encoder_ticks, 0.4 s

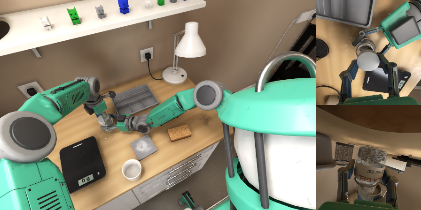R joints 94 -12 36 67 143 -34 -14, 648 173 948, 61 75 -25, -78 63 0, 61. L joints 117 7 32 67 -37 -60 145, 632 179 1004, -1 0 -100, -91 -42 1, 52. Torso joints 382. Base. Camera 128 138 1655, 55 -28 -79, -45 -89 0
3122,1916,2462,2815,3680,1667,1886,61,3375,2124,2409,2814,1631,1367,3698,52,382,0,0,2048

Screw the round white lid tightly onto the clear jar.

3123,1916,2461,2818,3682,1665,1884,40,3359,2107,2413,2779,1637,1359,3693,30,382,0,0,2048
